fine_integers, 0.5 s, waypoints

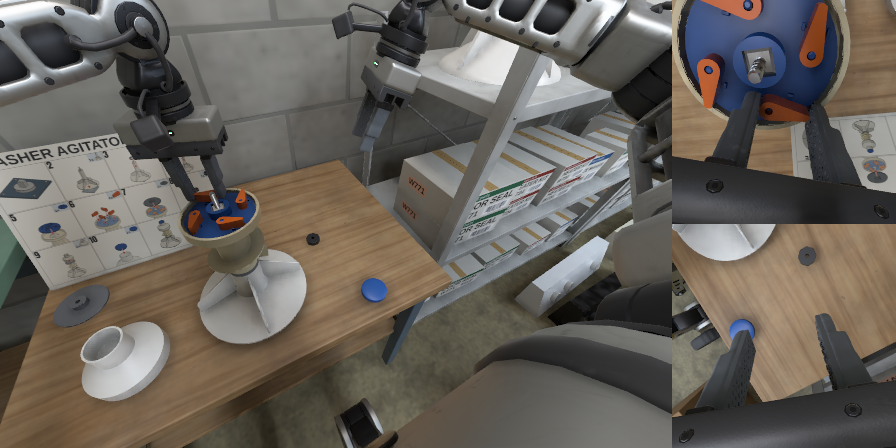R 460 -265 319, 10 31 -95, 95 -32 0, 48. L 488 7 276, 1 -1 -100, 34 94 -1, 36. Base. Camera 112 -37 517, 63 -32 -71, -45 -89 0
46022,-26502,31892,-23738,-17006,-3945,4809,48754,708,27577,5431,30833,-148,3609,0,0,0

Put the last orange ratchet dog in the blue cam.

46025,-26509,31887,-23738,-17006,-3944,4809,48726,736,27263,5437,30835,-140,4809,-13,-5,0
